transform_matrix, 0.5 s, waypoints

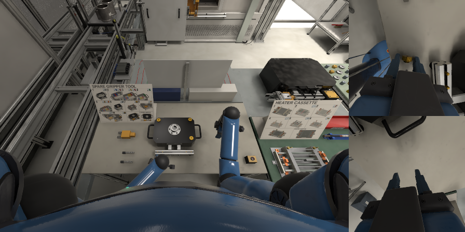R 451 -279 139, 0 0 -100, 97 -25 0, 44. L 280 135 19, 12 33 -94, 94 -34 0, 38. Base. Head 0 58. Camera 99 0 906, 53 0 -85, 0 -100 0
right matrix: 0.252 0.968 0.002 0.451 0.968 -0.252 0.000 -0.279 0.000 0.002 -1.000 0.139; gripper: 0.044
left matrix: 0.318 0.941 0.117 0.280 0.883 -0.339 0.325 0.135 0.345 -0.001 -0.938 0.019; gripper: 0.038
base: 0.000 0.000 0.000
head: -0.002 1.012

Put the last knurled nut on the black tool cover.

right matrix: 0.261 0.965 0.000 0.451 0.965 -0.261 -0.004 -0.279 -0.004 0.001 -1.000 0.140
left matrix: 0.337 0.941 0.039 0.281 0.934 -0.339 0.110 0.137 0.117 -0.001 -0.993 0.024; gripper: 0.040
head: 0.010 1.021
